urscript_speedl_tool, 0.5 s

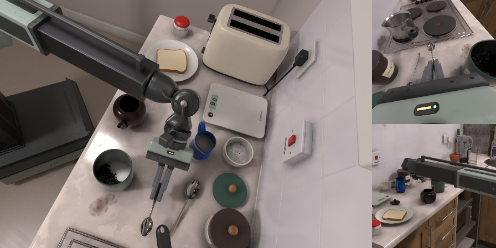R 31 649 113, -21 63 -75, -96 0 27, 7. Camera 703, 15 88 45, 99 -17 0

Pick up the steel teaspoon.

speedl(in_tool([0.079, 0.000, -0.064, 0.01, 0.00, 0.01]), a=5)
rq_move(254)
